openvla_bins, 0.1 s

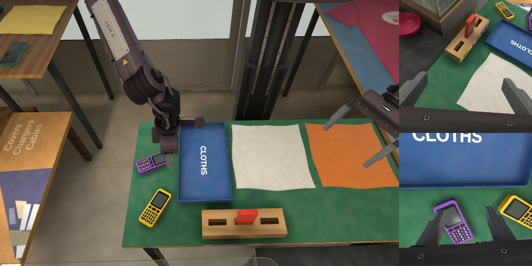R -93 67 783, -5 67 74, 13 74 -66, 58. L 351 25 602, -59 70 40, -51 -71 49, 110. Base. Camera 1539, 0 -57 -82

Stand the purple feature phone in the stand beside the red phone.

122 125 132 130 108 124 134 128 128 128 128 128 128 255 128 128 128
